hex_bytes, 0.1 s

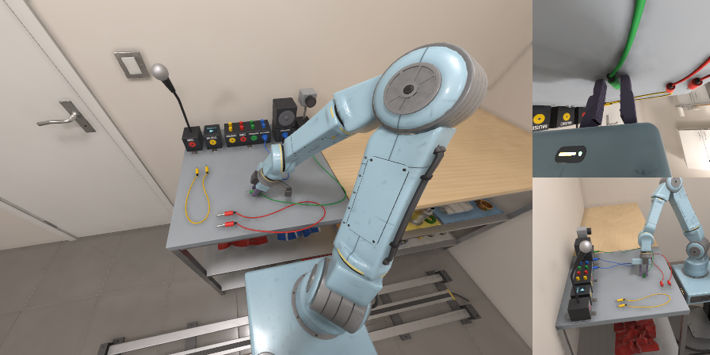R -42 520 387, -46 89 2, -3 1 -100, 22. Camera 535, 0 75 66, 100 0 0

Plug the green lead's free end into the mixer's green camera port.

8028097FC80C80081AFFF
